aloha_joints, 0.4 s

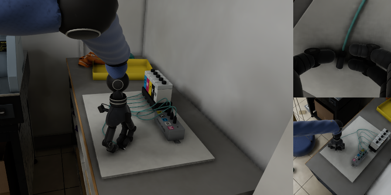R joints 93 5 -119 82 -64 4 127, 791 80 14, 3 -5 -100, 75 66 -1, 22, tips 0 -23 158, 15 21 159, -15 22 160. Torso joints 810. Base. Camera 599 -710 620, 31 85 -44, 95 -31 7
[1.615, 0.090, -2.082, 1.436, -1.116, 0.063, 2.209, 0.15, 0.000, -0.023, 0.158, 0.015, 0.021, 0.159, -0.015, 0.022, 0.160, 0.810, 0.000, 0.000, 0.000]

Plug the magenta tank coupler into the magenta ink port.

[1.612, 0.090, -2.086, 1.434, -1.115, 0.062, 2.207, 0.09, 0.000, -0.018, 0.158, 0.015, 0.018, 0.160, -0.015, 0.017, 0.160, 0.810, 0.000, 0.000, 0.000]
